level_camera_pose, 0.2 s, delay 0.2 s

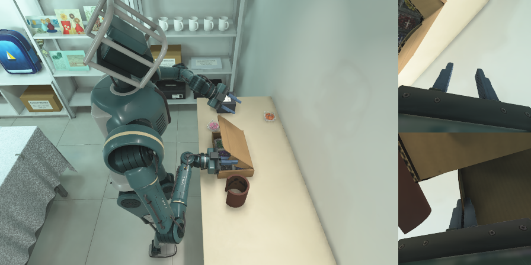R 160 841 612, 100 5 3, -3 -3 100, 2. L 170 707 821, 85 51 -14, 49 -68 55, 45. Base. Camera 960, 0 73 68, 100 0 0
R540710403600505503497497600002 L542677455585551486549432555045 B500500500

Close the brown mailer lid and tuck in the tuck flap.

R540711403600506501499498600000 L539678430555583491583447520045
